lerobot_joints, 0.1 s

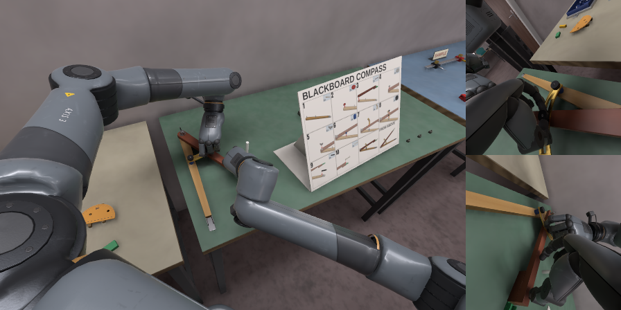R joints 50 17 -77 102 5 -64 23, 496 171 49, 53 -13 -84, 36 93 8, 35, tips 17 11 123, 27 82 125, 6 44 75, -13 40 67. L joints 70 59 -81 73 119 -98 -135, 532 309 33, 2 -1 -100, 94 33 1, 5, tips 17 -30 107, 25 -58 109, 6 -45 63, -14 -43 57. Torso joints 618. Base. Head 25 49. Camera 119 32 570, 60 28 -75, 42 -91 0
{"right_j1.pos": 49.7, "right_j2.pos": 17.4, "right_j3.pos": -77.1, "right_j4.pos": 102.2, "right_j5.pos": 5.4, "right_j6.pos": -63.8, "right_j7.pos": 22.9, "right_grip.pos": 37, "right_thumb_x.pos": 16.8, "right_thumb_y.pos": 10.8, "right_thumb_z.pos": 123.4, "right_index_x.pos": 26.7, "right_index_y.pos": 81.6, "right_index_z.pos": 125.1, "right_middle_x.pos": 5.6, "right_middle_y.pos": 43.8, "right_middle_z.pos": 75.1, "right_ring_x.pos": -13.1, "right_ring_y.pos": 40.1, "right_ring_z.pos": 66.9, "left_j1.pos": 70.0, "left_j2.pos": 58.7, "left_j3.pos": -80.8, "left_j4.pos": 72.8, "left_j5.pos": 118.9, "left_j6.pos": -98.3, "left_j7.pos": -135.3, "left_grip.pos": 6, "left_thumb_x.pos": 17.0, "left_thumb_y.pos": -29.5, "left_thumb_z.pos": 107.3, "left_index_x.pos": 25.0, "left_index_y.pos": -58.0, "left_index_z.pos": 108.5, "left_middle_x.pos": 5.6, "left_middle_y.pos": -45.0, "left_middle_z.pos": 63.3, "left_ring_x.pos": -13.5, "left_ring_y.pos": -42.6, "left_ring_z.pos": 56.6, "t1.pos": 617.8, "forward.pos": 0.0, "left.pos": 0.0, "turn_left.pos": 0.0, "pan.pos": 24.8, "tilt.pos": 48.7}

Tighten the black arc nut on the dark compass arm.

{"right_j1.pos": 49.0, "right_j2.pos": 17.5, "right_j3.pos": -77.5, "right_j4.pos": 100.9, "right_j5.pos": 5.0, "right_j6.pos": -62.6, "right_j7.pos": 23.4, "right_grip.pos": 37, "right_thumb_x.pos": 23.9, "right_thumb_y.pos": 11.3, "right_thumb_z.pos": 124.3, "right_index_x.pos": 26.8, "right_index_y.pos": 81.3, "right_index_z.pos": 124.9, "right_middle_x.pos": 5.6, "right_middle_y.pos": 43.8, "right_middle_z.pos": 74.7, "right_ring_x.pos": -13.1, "right_ring_y.pos": 40.6, "right_ring_z.pos": 66.9, "left_j1.pos": 72.1, "left_j2.pos": 56.5, "left_j3.pos": -84.5, "left_j4.pos": 75.9, "left_j5.pos": 111.7, "left_j6.pos": -102.4, "left_j7.pos": -148.8, "left_grip.pos": 0, "left_thumb_x.pos": 18.2, "left_thumb_y.pos": -36.7, "left_thumb_z.pos": 104.3, "left_index_x.pos": 24.0, "left_index_y.pos": -50.5, "left_index_z.pos": 104.5, "left_middle_x.pos": 5.6, "left_middle_y.pos": -45.0, "left_middle_z.pos": 63.7, "left_ring_x.pos": -13.4, "left_ring_y.pos": -42.7, "left_ring_z.pos": 56.5, "t1.pos": 617.3, "forward.pos": 0.0, "left.pos": 0.0, "turn_left.pos": 0.0, "pan.pos": 24.7, "tilt.pos": 48.7}
